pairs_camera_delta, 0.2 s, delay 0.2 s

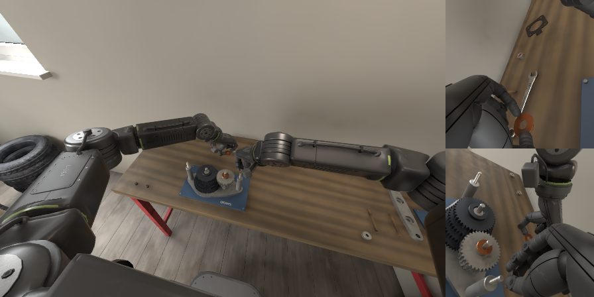R 69 71 544, 1 69 72, -51 -62 60, 4, tips 13 30 104, 21 46 106, 6 49 105, -9 36 49, -19 35 44. L 22 20 676, 0 68 73, -87 36 -34, 12, tips 14 -22 91, 15 -55 92, 5 -37 54, -8 -34 49, -18 -34 45. Base. Camera 1425, 0 -69 -72

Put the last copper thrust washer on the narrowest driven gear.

R: position x=-4 y=+7 z=+8 rotation rx=+0.2 ry=-0.1 rz=+0.2 grip=-4 thumb thumb_x=+1 thumb_y=+8 thumb_z=-2 index index_x=-2 index_y=-4 index_z=-1 middle middle_x=+0 middle_y=-4 middle_z=-2 ring ring_x=+0 ring_y=+0 ring_z=+0 little little_x=+0 little_y=+0 little_z=+0 | L: position x=-74 y=+29 z=-68 rotation rx=-0.6 ry=-0.7 rz=-0.7 grip=-12 thumb thumb_x=+0 thumb_y=-4 thumb_z=-1 index index_x=+0 index_y=+4 index_z=-3 middle middle_x=+0 middle_y=-1 middle_z=+0 ring ring_x=+0 ring_y=-1 ring_z=-1 little little_x=+1 little_y=+0 little_z=+0 | base forward=+0 left=+0 turn_left=+0.0
